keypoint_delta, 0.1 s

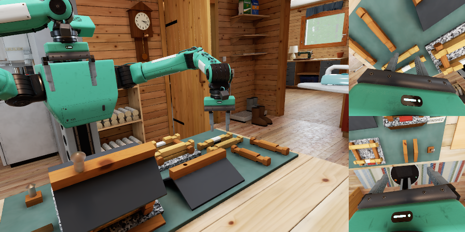R -310 49 647, 0 100 0, -77 0 -63, 110. L 156 267 777, 0 100 0, -98 0 18, 46. Camera 1151, -2 26 97, 100 8 0

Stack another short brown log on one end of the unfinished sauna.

R500500500 L540501506502500490504499512
